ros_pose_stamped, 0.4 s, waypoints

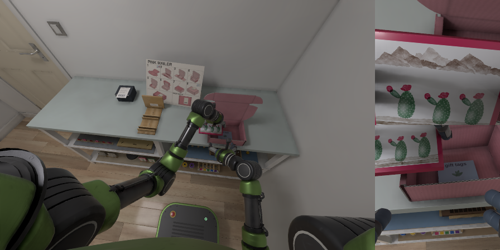R 466 -132 916, 76 0 -65, 0 -100 0, 99, tips 0 -59 145, 12 57 147, -12 57 147. L 594 -75 922, 32 1 -95, 1 -100 -1, 126, tips 0 77 144, 12 -78 144, -12 -78 145. Base. Head 7 54. Camera 105 8 1586, 58 7 -81, 12 -99 0
right_pose: {position: {x: 0.4664, y: -0.1316, z: 0.9163}, orientation: {x: -0.907, y: -0.002, z: -0.421, w: 0.000}}
right_gripper: {position: 0.0988}
right_thumb: {thumb_x: 0.0000, thumb_y: -0.0587, thumb_z: 0.1454}
right_index: {index_x: 0.0115, index_y: 0.0575, index_z: 0.1466}
right_middle: {middle_x: -0.0115, middle_y: 0.0570, middle_z: 0.1466}
left_pose: {position: {x: 0.5938, y: -0.0755, z: 0.9221}, orientation: {x: -0.987, y: -0.003, z: -0.161, w: 0.005}}
left_gripper: {position: 0.1261}
left_thumb: {thumb_x: 0.0000, thumb_y: 0.0771, thumb_z: 0.1438}
left_index: {index_x: 0.0115, index_y: -0.0778, index_z: 0.1443}
left_middle: {middle_x: -0.0115, middle_y: -0.0779, middle_z: 0.1446}
base: {forward: 0.0000, left: 0.0000, turn_left: 0.000}
head: {pan: 0.121, tilt: 0.948}

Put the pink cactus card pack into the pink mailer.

right_pose: {position: {x: 0.4665, y: -0.1318, z: 0.9162}, orientation: {x: -0.907, y: -0.002, z: -0.422, w: 0.000}}
right_gripper: {position: 0.0992}
right_thumb: {thumb_x: 0.0000, thumb_y: -0.0589, thumb_z: 0.1454}
right_index: {index_x: 0.0115, index_y: 0.0577, index_z: 0.1466}
right_middle: {middle_x: -0.0115, middle_y: 0.0573, middle_z: 0.1465}
left_pose: {position: {x: 0.6042, y: -0.1736, z: 0.8984}, orientation: {x: -0.999, y: 0.000, z: -0.036, w: 0.001}}
left_gripper: {position: 0.1232}
left_thumb: {thumb_x: 0.0000, thumb_y: 0.0640, thumb_z: 0.1484}
left_index: {index_x: 0.0115, index_y: -0.0680, index_z: 0.1480}
left_middle: {middle_x: -0.0115, middle_y: -0.0665, middle_z: 0.1485}
base: {forward: 0.0000, left: -0.0001, turn_left: 0.000}
head: {pan: 0.118, tilt: 0.948}
